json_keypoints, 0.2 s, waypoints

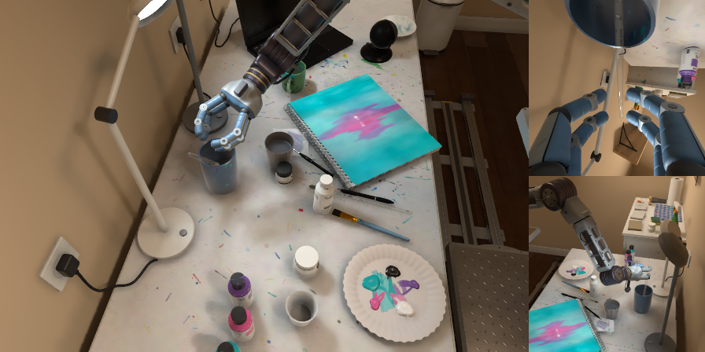R 951 0 217, 50 79 -36, -87 45 -22, 26, tips 18 -21 147, 18 21 147, -18 21 147, -18 -21 147. Base. Camera 724 528 833, 12 -58 -81, -99 -16 -3
{"arm": {"points": [890.8, -94.1, 260.5, 970.7, -10.3, 221.8, 931.2, 10.4, 211.9], "thumb": [18.1, -20.9, 146.7], "index": [18.4, 20.8, 146.6], "middle": [-18.4, 21.2, 147.1], "ring": [-18.4, -20.6, 146.7]}, "base": [0.0, 0.0, 0.000]}

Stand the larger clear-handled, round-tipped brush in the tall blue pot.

{"arm": {"points": [866.2, -126.7, 276.8, 946.2, -42.8, 238.2, 906.6, -22.0, 228.3], "thumb": [18.0, -20.7, 146.5], "index": [18.4, 21.4, 146.7], "middle": [-18.4, 21.6, 146.5], "ring": [-18.4, -21.4, 146.3]}, "base": [0.0, 0.1, 0.000]}
